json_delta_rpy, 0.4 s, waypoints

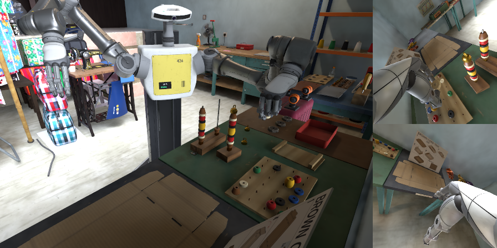R 424 -473 1079, 0 0 -100, 100 0 0, 104, tips 9 -10 133, 25 112 135, 7 113 135, -11 113 131. L 728 146 1005, 2 0 -100, -36 93 -1, 12, tips 16 -31 122, 18 -71 123, 7 -47 75, -11 -45 67. Base. Camera 1252 -339 1305, -84 31 -44, 34 94 1

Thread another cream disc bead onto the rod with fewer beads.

{"right": {"position": {"x": -0.2, "y": -0.1, "z": 0.1}, "rotation": {"roll": -0.1, "pitch": 0.0, "yaw": 0.0}, "thumb": {"thumb_x": 0.0, "thumb_y": 0.1, "thumb_z": 0.0}}, "left": {"position": {"x": -97.0, "y": -15.9, "z": 37.6}, "rotation": {"roll": -0.1, "pitch": 0.9, "yaw": 5.6}, "grip": 0.08, "thumb": {"thumb_x": -1.0, "thumb_y": -3.0, "thumb_z": -1.0}, "index": {"index_x": -0.1, "index_y": 2.2, "index_z": -0.7}, "middle": {"middle_x": 0.0, "middle_y": 0.0, "middle_z": -0.1}, "ring": {"ring_x": 0.0, "ring_y": 0.0, "ring_z": -0.1}}, "base": {"forward": -0.1, "left": 0.0, "turn_left": 0.0}}
